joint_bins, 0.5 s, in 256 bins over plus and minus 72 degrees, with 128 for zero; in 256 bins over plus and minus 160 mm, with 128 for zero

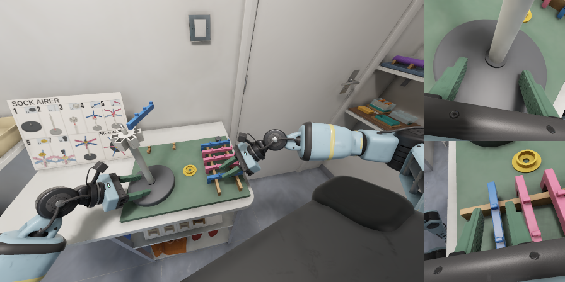R joints 86 73 -83 117 -64 37 -56, 438 -213 82, 19 76 -62, 97 -24 1, 30. L joints 55 30 -34 101 -105 64 -38, 529 78 60, 24 -78 -58, -96 -29 0, 70. Torso joints 430. Base. Head -26 43. Camera 176 -36 526, 66 -32 -68, -43 -90 0

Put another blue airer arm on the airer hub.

123 126 127 124 129 125 122 69 128 128 128 128 128 128 128 162 128 128 128 128 128 128
